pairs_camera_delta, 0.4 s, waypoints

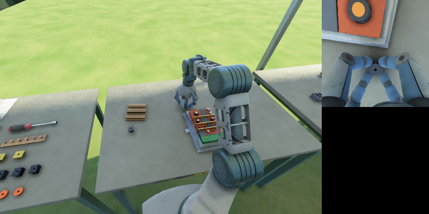R 144 -14 881, 0 70 72, -90 -32 31, 26, tips 0 -22 157, 23 0 157, 0 23 157, -23 0 157. Base. Camera 651, 0 -70 -71

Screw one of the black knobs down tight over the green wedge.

position x=+0 y=-8 z=-9 rotation rx=+0.0 ry=-0.3 rz=-0.3 grip=-18 thumb thumb_x=+0 thumb_y=+12 thumb_z=-6 index index_x=-18 index_y=+0 index_z=-9 middle middle_x=+0 middle_y=-18 middle_z=-9 ring ring_x=+18 ring_y=+0 ring_z=-9 | base forward=+0 left=+0 turn_left=+0.0
